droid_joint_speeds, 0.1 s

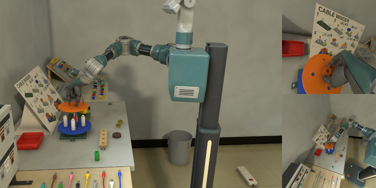R joints 96 28 -104 105 54 -80 111, 582 -15 981, 6 14 -99, 91 -42 0, 13, tips 16 27 124, 16 64 125, 6 45 62, -10 43 56, -22 41 51. Torso joints 707. Base. Camera 134 1171 1456, 8 -94 -32, -99 -10 3

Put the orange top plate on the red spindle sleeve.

[0.00, 0.00, 0.00, 0.00, 0.00, 0.00, 0.00, 1.00, 0.000, 0.000, 0.000, 0.000, 0.000, 0.000, 0.000, 0.000, 0.000, 0.000, 0.000, 0.000, 0.000, 0.000, 0.000, 0.000, 0.000, 0.000, 0.00]
